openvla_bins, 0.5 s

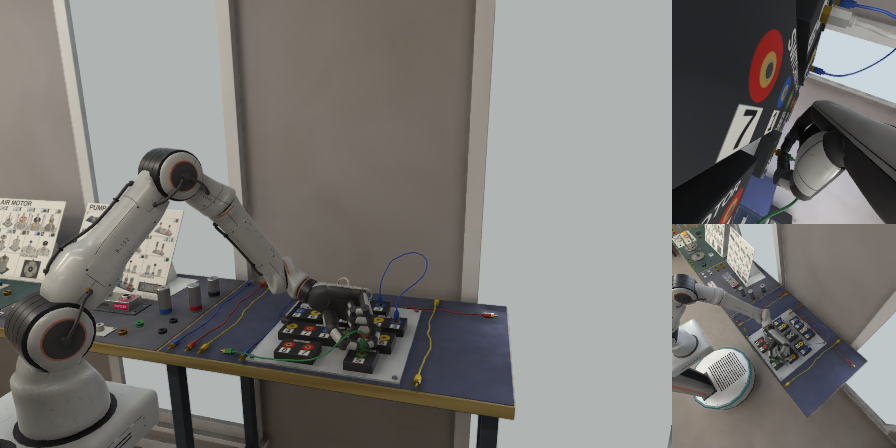R 66 292 1142, 35 57 -74, 91 -5 40, 0, tips 24 53 155, 26 78 157, 9 64 90, -15 61 80, -31 60 73. Base. Camera 1477, -2 -97 -26

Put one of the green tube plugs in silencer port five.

127 131 128 129 128 128 0 128 128 128 128 128 128 128 128 128 128 128 128 128 128 127 128 128 128
